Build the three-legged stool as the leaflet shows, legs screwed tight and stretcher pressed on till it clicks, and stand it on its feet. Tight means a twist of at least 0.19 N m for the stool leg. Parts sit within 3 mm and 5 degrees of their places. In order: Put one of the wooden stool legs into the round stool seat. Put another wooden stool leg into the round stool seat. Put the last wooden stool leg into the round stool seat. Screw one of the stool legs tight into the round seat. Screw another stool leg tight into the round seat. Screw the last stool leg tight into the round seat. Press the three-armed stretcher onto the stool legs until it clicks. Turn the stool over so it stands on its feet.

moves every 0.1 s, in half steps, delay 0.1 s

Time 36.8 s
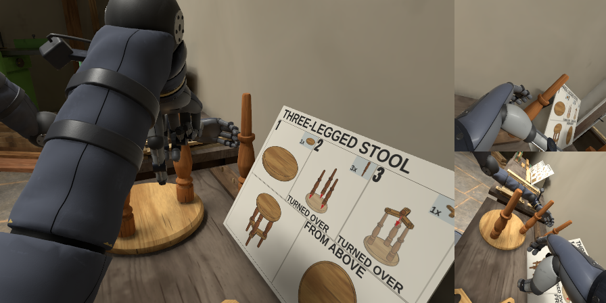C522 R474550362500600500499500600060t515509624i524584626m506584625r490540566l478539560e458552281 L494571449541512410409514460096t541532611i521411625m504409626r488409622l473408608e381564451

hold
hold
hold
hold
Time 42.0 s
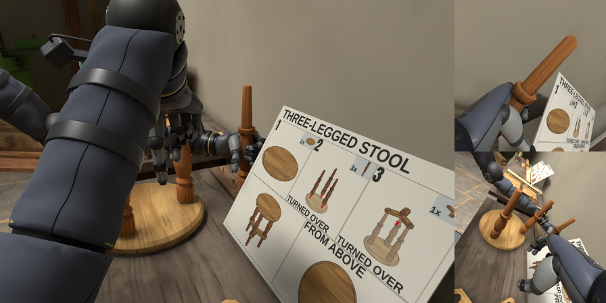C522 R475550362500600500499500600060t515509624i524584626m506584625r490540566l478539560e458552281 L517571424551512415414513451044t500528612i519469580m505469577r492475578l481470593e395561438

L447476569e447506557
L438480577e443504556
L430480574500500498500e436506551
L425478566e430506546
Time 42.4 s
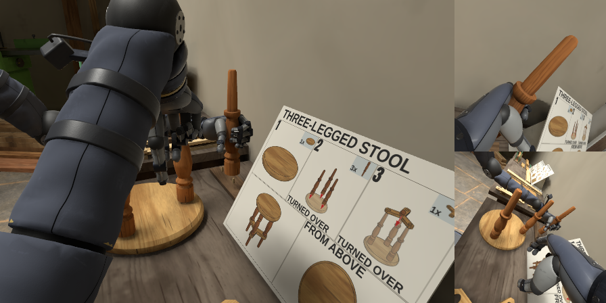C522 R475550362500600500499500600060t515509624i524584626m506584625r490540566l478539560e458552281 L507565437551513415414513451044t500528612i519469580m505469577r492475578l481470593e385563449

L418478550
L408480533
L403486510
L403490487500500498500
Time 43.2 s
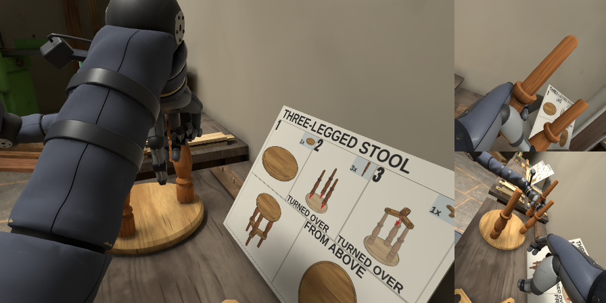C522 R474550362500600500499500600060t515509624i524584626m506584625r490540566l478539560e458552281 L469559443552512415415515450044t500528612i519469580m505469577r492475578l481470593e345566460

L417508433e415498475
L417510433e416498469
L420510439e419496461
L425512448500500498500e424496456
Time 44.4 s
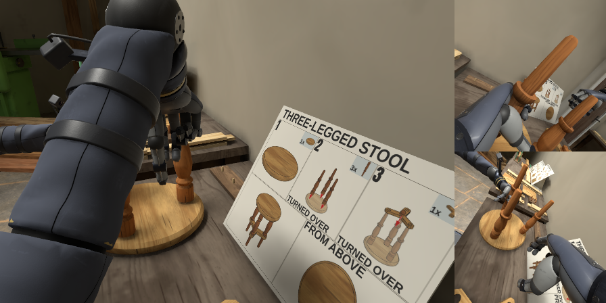C522 R474550362500600500499500600060t515509624i524584626m506584625r490540566l478539560e458552281 L437566420552511415415516450044t500528612i519469580m505469577r492475578l481470593e313567444

L496510499
L496510499
L498508502
L500506502
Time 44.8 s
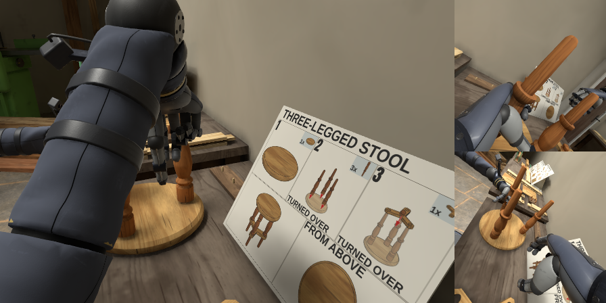C522 R474550362500600500499500600060t515509624i524584626m506584625r490540566l478539560e458552281 L436568420552511415415516450044t500528612i519469580m505469577r492475578l481470593e312567442

L500506500
L500506498
L500506500
L500504500
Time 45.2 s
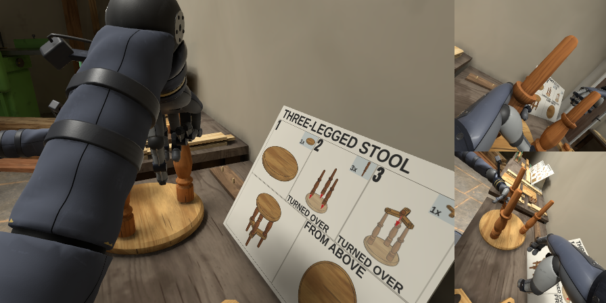C522 R474550362500600500499500600060t515509624i524584626m506584625r490540566l478539560e458552281 L437569420552511415415516450044t500528612i519469580m505469577r492475578l481470593e312568441

L500504500
hold
hold
hold
L500504500
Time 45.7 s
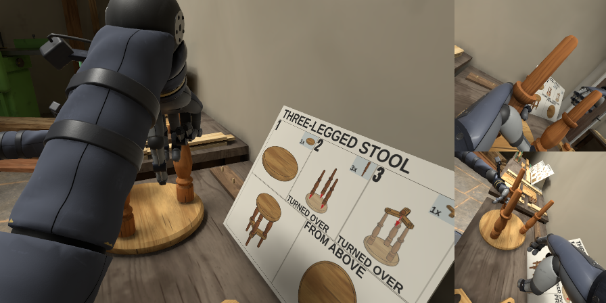C522 R474550362500600500499500600060t515509624i524584626m506584625r490540566l478539560e458552281 L437570420552511415415516450044t500528612i519469580m505469577r492475578l481470593e312568440

L500508500
L500510500
L498510500
hold
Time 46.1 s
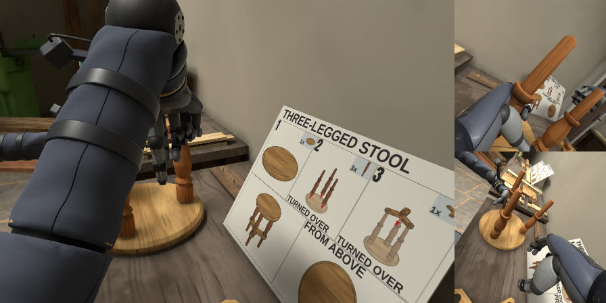C522 R474550362500600500499500600060t515509624i524584626m506584625r490540566l478539560e458552281 L437571421552511415415516450044t500528612i519469580m505469577r492475578l481470593e313569439

hold
hold
R500470502496472499500t500505500i500497500m500496500e537466510 L498506500
R500440502492444499500t500511500i500489500m500489500e571424513 L498508500
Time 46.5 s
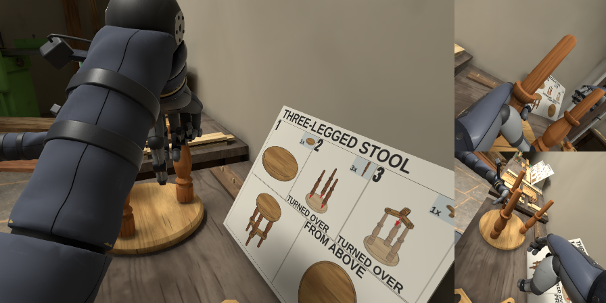C522 R474549362500600500496500600060t515509624i524584626m506584625r490540566l478539560e458552281 L437572421552512415415516450044t500528612i519469580m505468577r492475578l481470593e313569439

R500428502490436498500t500513499i500495499m500494499r500500499l500500499e578402516
R498428502490436497500t500502500i500498500m500498500l501500500e569402523
R498428502491436495500t500503500i500496500m500497500e560406533
R497430504491436495500t501516497i499489499m500490498r500500499l501500499e551412538
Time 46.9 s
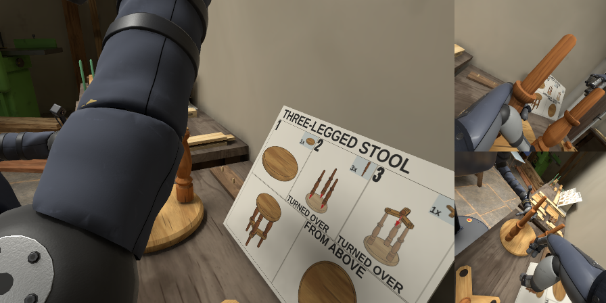C522 R474534362505600493450508586044t515519624i524579625m506578625r490540566l479539559e473534285 L437572421551512415415516450044t500528612i519469580m506468577r492475578l482470593e313569439

R486440514493436495500t500501500i500497500m500498500r500500501l500500501e542418543
R471454528493436493500t501512498i500494499m500494499r500500499l500500499e536426554
R453474545495436493500t499492502i501503501m500503502r500500501l500500501e530436567
R436490559495436493500m500501501e525442577
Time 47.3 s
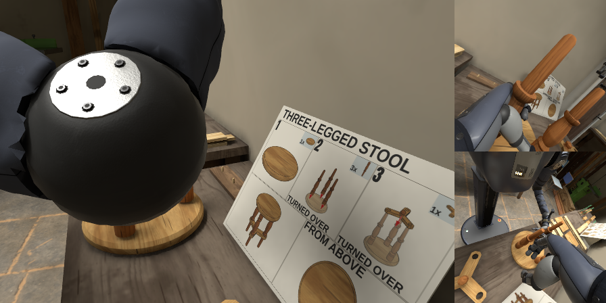C522 R470522366514599492416516552029t516527623i524571625m506571624r490540566l479539559e483516294 L437572421551512415415516451044t500528612i519469580m506468577r492475578l482470593e313568439

R427498568497436491500e519440588
R425500569500436490500t500497500i500501500e512438591
R427500568500436490500e504430594 Le500504490
R430502564500438490500e493438600
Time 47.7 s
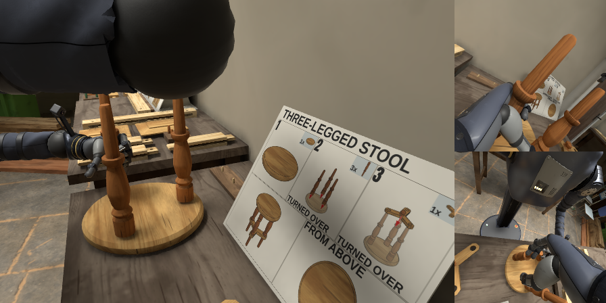C522 R455522381523597499403523506037t515521625i524573626m506573625r490540566l479539560e488503313 L437572421551512415415516451044t500528612i519469580m506468577r492475578l482470593e313569440

R439510555502438490500e489458587
R453520543503436492500e485466573
R472536524505436493500e490474541
R487554508507436493500e495496519
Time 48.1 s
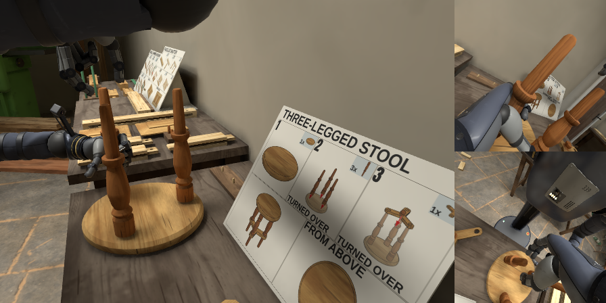C522 R443525393528595512413530461037t515521624i524573626m506573625r490540566l479539560e486491332 L437572421551512415415516451044t500528612i519469580m506468577r492475578l482470593e313568440

R498558500507436493500e499506508
R502558498507440493500e500504502
R500548498505462497500e500506500
R500534500
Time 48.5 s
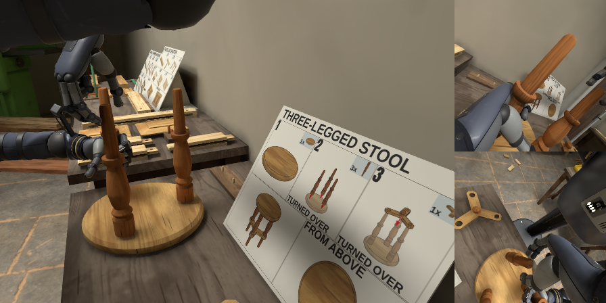C522 R443538393524593528440537429037t515521624i524573626m506573625r490540566l479539560e485491335 L437572421551512415415516450044t500528612i519469580m506468577r492475578l482470593e313568439

R500516500
R500504500
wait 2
Rt500509500i500491500m500491500
Rt500506499i500496499m500497499
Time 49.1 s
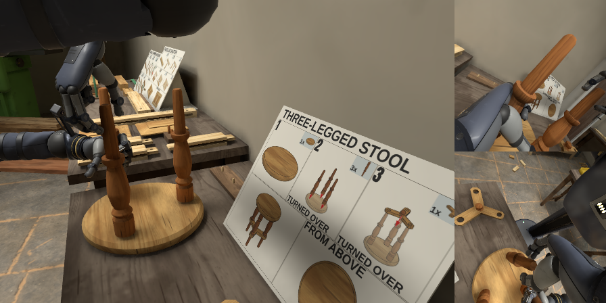C522 R443541393523593529441537428037t515521624i524573626m506573625r490540566l479539560e485493335 L437572421551512415415516451044t500528612i519469580m506468577r492475578l482470593e313568439

Rt502522494i499489497m500490496r500500498l500500498
Rt500504500i500494500m500495500r500500499l500500499
Rt500495501i500498501m500497501r500501500l501500500
Rt501506499i499499500m500498500
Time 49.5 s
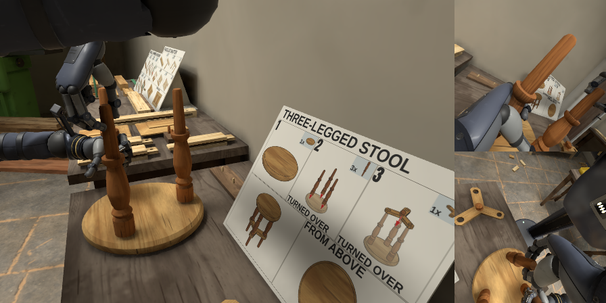C522 R443541393523593529441537428020t515530623i524565624m506566624r490540565l479539559e485493335 L437572421551512415415516451044t500528612i519469580m506468577r492475578l482470593e313568439

R500502502500500498500t503527489i498490496m499491495r500500498l500501498
Rt505543478i497481491m499482490r500500497l500500497
R500500502500526500500t506542477i497479491m499479490
R498500502500574500500t506542476i497478491m500477489r500500497l501501498
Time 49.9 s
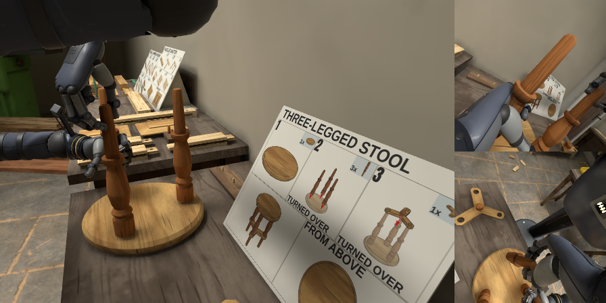C522 R443541393524593529442537428018t515532623i523564624m505565624r490541564l479540557e485493335 L437572421551512415415516451044t500528612i519469580m506468577r492475578l482470593e313568439

R497500504500606498500t507542476i497478491r500500497l501501498
R499500506500616498500t507543476l501501498e504484472
R504502503500618498500t509542477i496481493r500500497l500500498
R503500505503618496500t512538480i496484494m493479490l500500498 L500506500
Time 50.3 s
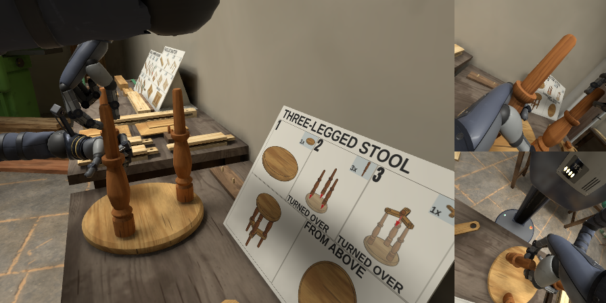C522 R442541394536593506409536481016t509532623i525561624m512566624r490541561l479540555e486492331 L437572421551512415415516451044t500528612i519469580m506468577r492475578l482470593e313569440

R503500507503618496500t516534484i497487495m493481491r500501497l500500498e503478464
R505502507503618496500t518530487i497489496m494482493l500501498
R507502505501618496500t518528488i497490496r500501498e498468473
R506502503499616496500t515528489m499485494l500501499e497462477
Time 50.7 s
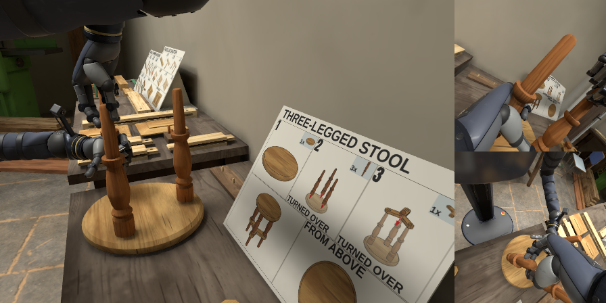C522 R443541394527593476428536559016t509532623i525561624m506565624r490541558l479541552e487488324 L437572421552512415415516450044t500528612i519469580m506468577r492475578l482470593e313569440

R504502501499616496500t512527489m499486494r499501499l500501499
R504502499498618498500t510529488i498487496
R502502498498618498500
R503502496496618497500t508531487i498486496r500501499e490464513
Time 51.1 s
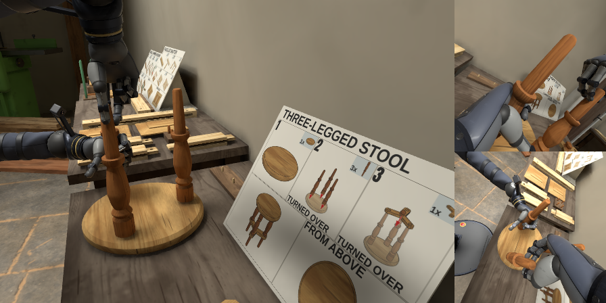C522 R443541394499593463500537593017t516531623i523563624m505562624r490542557l478542551e486481320 L437572421552512415415516450044t500528612i519469580m506468577r492475578l482470593e313569439

R500502498496618499500
R500502498498618500500
R500502498498616500500t507530487i498485495m501490495e487470532
R500502498496616501500
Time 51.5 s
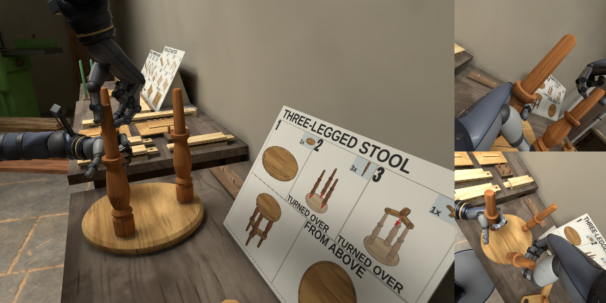C522 R443541393471593478572537559016t516531624i524564625m505562624r490543556l478542551e484475322 L437572421552512415415516450044t500528612i519469580m506468577r492475578l482470593e313569439

R498502498496618501500t506529488i498486496m501490496
R498502500498618502500e484478538
R498502502498592502500
R499502504498544502500t507528489i497488496m500491496
